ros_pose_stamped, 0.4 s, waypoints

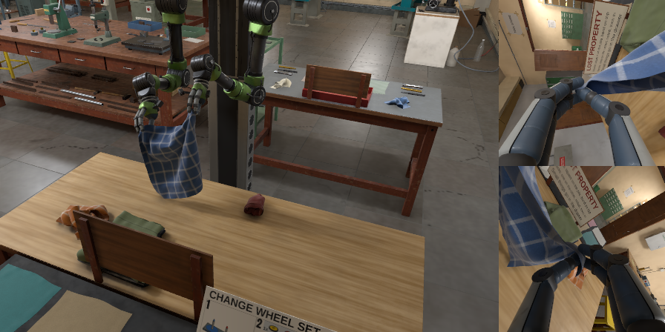R 569 -104 1105, 90 26 -34, 42 -43 80, 0, tips 0 -4 145, 12 3 147, -12 3 147. L 566 138 1233, 94 26 -22, -22 -2 -98, 0, tips 0 0 143, 12 -5 148, -12 -2 146. Base. Camera 1743 806 1832, -80 -29 -53, -36 93 3
right_pose: {position: {x: 0.5687, y: -0.1036, z: 1.1051}, orientation: {x: 0.653, y: 0.492, z: 0.539, w: 0.204}}
right_gripper: {position: 0.0000}
right_thumb: {thumb_x: 0.0000, thumb_y: -0.0040, thumb_z: 0.1451}
right_index: {index_x: 0.0115, index_y: 0.0028, index_z: 0.1469}
right_middle: {middle_x: -0.0115, middle_y: 0.0029, middle_z: 0.1470}
left_pose: {position: {x: 0.5658, y: 0.1382, z: 1.2332}, orientation: {x: -0.609, y: 0.486, z: -0.370, w: 0.505}}
left_gripper: {position: 0.0000}
left_thumb: {thumb_x: 0.0000, thumb_y: -0.0002, thumb_z: 0.1431}
left_index: {index_x: 0.0115, index_y: -0.0053, index_z: 0.1484}
left_middle: {middle_x: -0.0115, middle_y: -0.0017, middle_z: 0.1456}
base: {forward: 0.0000, left: 0.0000, turn_left: 0.000}

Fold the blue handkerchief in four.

right_pose: {position: {x: 0.5520, y: -0.1229, z: 1.1287}, orientation: {x: 0.632, y: 0.529, z: 0.490, w: 0.284}}
right_thumb: {thumb_x: 0.0000, thumb_y: 0.0244, thumb_z: 0.1264}
right_index: {index_x: 0.0115, index_y: -0.0206, index_z: 0.1337}
right_middle: {middle_x: -0.0115, middle_y: -0.0216, middle_z: 0.1329}
left_pose: {position: {x: 0.5494, y: 0.1433, z: 1.2103}, orientation: {x: -0.602, y: 0.528, z: -0.380, w: 0.463}}
left_thumb: {thumb_x: 0.0000, thumb_y: -0.0242, thumb_z: 0.1267}
left_index: {index_x: 0.0115, index_y: 0.0204, index_z: 0.1338}
left_middle: {middle_x: -0.0115, middle_y: 0.0189, middle_z: 0.1338}
base: {forward: -0.0005, left: 0.0000, turn_left: 0.000}
